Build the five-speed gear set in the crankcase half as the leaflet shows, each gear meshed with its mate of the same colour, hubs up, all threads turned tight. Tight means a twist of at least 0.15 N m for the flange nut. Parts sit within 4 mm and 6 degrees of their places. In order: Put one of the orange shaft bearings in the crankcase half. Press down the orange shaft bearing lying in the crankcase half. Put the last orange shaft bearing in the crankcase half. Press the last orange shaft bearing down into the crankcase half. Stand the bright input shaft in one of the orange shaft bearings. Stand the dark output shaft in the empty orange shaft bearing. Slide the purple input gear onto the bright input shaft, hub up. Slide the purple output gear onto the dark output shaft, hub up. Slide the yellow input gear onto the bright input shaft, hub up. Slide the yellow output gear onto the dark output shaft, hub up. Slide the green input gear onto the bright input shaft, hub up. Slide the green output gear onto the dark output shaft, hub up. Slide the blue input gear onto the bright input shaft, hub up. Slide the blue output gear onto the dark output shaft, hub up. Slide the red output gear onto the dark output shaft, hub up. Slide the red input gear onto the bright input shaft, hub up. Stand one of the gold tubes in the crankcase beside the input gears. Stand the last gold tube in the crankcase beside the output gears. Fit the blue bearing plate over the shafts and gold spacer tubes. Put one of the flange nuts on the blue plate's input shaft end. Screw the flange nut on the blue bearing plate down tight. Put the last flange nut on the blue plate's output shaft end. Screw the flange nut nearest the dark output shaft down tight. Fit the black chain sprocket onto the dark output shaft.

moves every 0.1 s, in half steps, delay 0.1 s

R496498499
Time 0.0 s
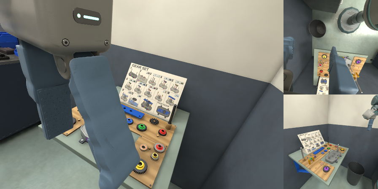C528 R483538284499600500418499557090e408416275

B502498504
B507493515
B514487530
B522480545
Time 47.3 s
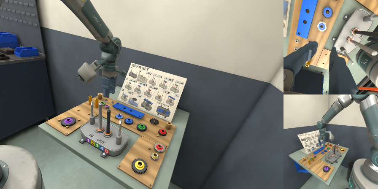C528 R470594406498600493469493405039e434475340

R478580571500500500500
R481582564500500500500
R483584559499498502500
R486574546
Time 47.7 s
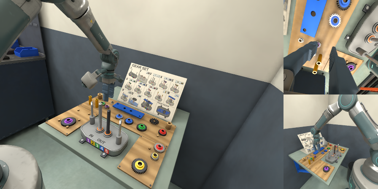C528 R465610420498600491469491405039e437487356

R489560533500500500500
R494532516
hold
hold
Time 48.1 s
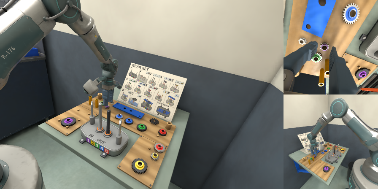C528 R463623428497599490469489405039e438497366

hold
R498498499
hold
R498500499
R497514497
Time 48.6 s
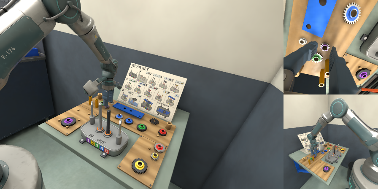C528 R463623428497599490469490405039e438497366

R496532499
R496536499
R497528500
R500512500
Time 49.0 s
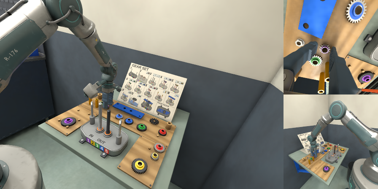C528 R463628428497599490469490405039e439500368

R500502503
hold
hold
R498498499501500498476
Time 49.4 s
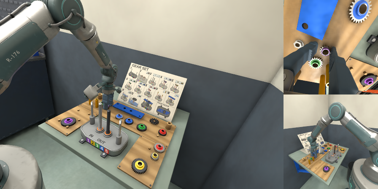C528 R463630429497599490469490405039e439501369

hold
R497498497500500500500
hold
hold
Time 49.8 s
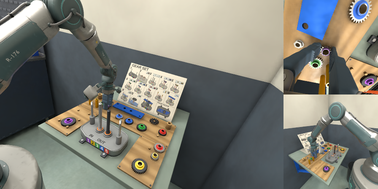C528 R463630429498600491469490405026e439501369

hold
hold
hold
R499466492500504500500
R500434482500508500500
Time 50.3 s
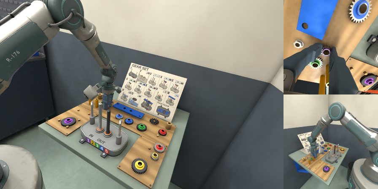C528 R463630429497599490469490405026e439501369

R502406467501516498500
R500402452500524500500
R502400440500532500500
R501406432499536502500
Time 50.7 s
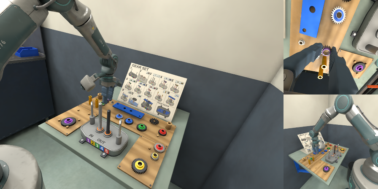C528 R464612422497600492457491410026e437490360

R502416428499538502500
R502424428499538502500
R502430428499538502500
R502436428497540500500
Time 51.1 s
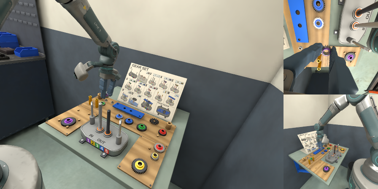C528 R465596407494600493435491425026e434477344

R502444428498540499500
R502452428498538499500
R502458425500538500500
R504464426499538502500
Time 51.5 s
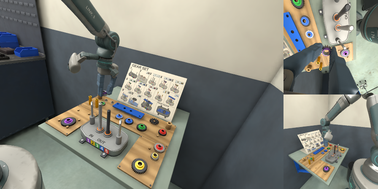C528 R465585393493600495416491446026e430469329

R502474428499538502500
R503484430499538502500
R502496440498532499500
R501502453498524499500
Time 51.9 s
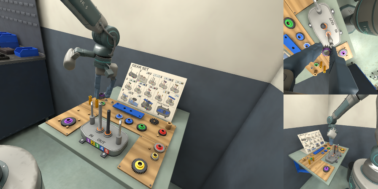C528 R466581379490600497405490470026e426465317

R498504472498514499500
hold
hold
R498496499
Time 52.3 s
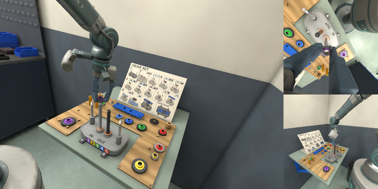C528 R467582374491600497403491479026e425464313

hold
hold
R498508499
R498520499
R498528499
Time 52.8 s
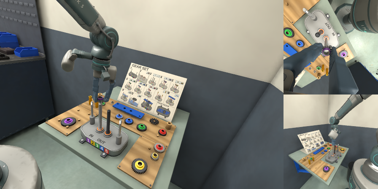C528 R467582374491600497403491479026e425464313

R498530499
R497542497491500498500
R498554496480500496500
R498562496471498493500
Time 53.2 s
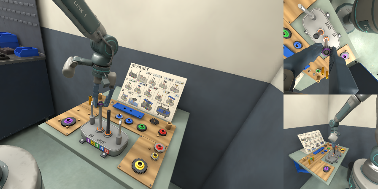C528 R467589374491599495403490479026e428465318

R498562496467496492500
R498562493465496491500
R498562493467496492500
R497572495480498496500
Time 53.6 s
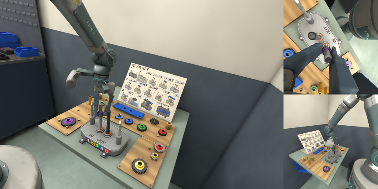C528 R467602374497596473403491479026e434472334

R497576497
R498564496
R498542496
R497518497
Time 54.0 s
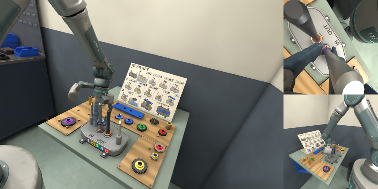C528 R467617373499593464403490479026e439480346

hold
hold
R498498499
R498498499498500499510
hold
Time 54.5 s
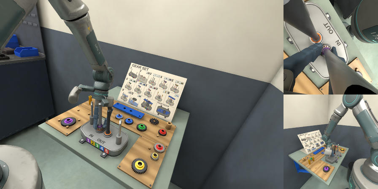C528 R467619373499593464403491479026e440481347

R498498499500500500500
hold
hold
hold
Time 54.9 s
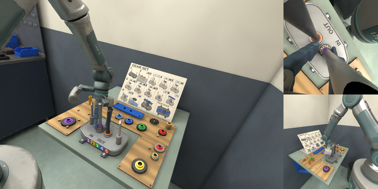C528 R467619373499593464403490479036e440482348

R494496498
R491490498
R491464498
R497432497
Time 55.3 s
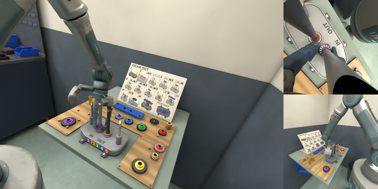C528 R466618373499593464403491479036e440481347

R500404497
R500392497
R498386499
R496386499
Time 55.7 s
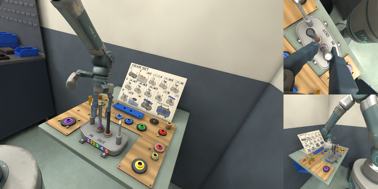C528 R466599373499594465403491479036e434474337

R494396498
R488412495499504502540
R464438492504512501540
R435464489509522502540
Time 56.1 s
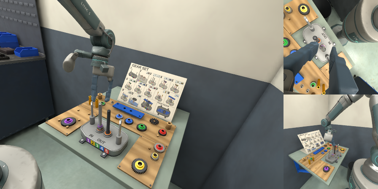C528 R465580373498594465402491480044e428468326

R411488489511530502525
R405506496514534502500
R408522507517536502500
R412532516517536502500
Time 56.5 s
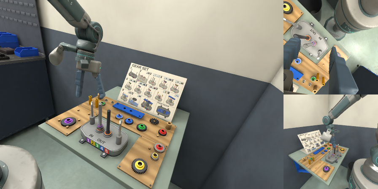C528 R448579372491596475400491500079e421464317

R417542528518534500500
R420550539517534499500
R425562549517534499500
R433572555517534499500
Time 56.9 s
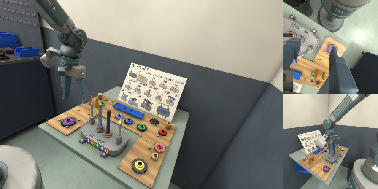C528 R431588378488599488403491524079e417463315

R443580556517530496500
R452586554514526496500
R463594548511522496500
R474600539510518498500
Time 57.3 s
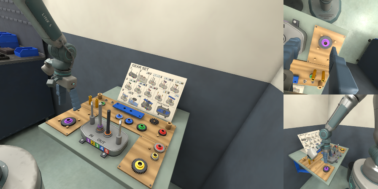C528 R420605389490599499410491542079e416467327

R486590525507510498500
R492572512
R497540503503502500500
hold
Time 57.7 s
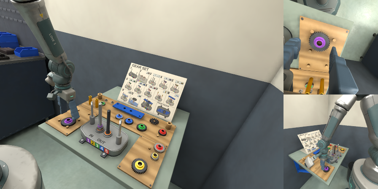C528 R417622394491600503412491547079e417474343

R501498498503500500500
R500498500
hold
hold
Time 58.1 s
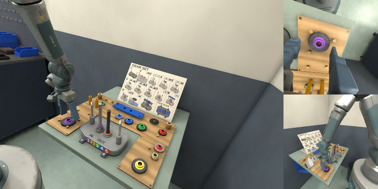C528 R417622394491600504413490547079e417475345

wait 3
R501498498
hold
hold
R500498497
hold
R500508497
R500524497
R500536497
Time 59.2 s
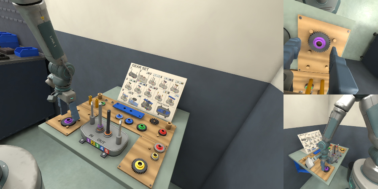C528 R418623394491600504412490547079e417475346

R500534497
R500522497
R503508497
hold
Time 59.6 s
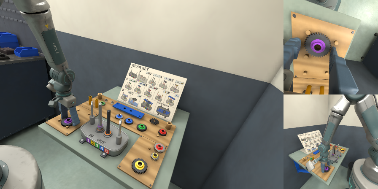C528 R418630394491600504413490547079e418479351

hold
R500498497
R500498497500500500476
hold
hold
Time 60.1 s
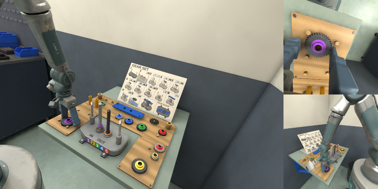C528 R418630394491600504413490547079e418479351

hold
hold
hold
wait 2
R501468498
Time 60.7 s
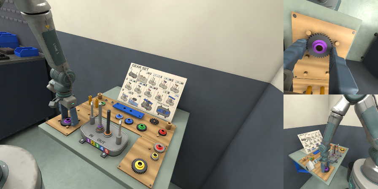C528 R418630394491599504413490547066e418479351

R503436497
R510406495500504500500
R514394493500506500500
R524390494500510500500
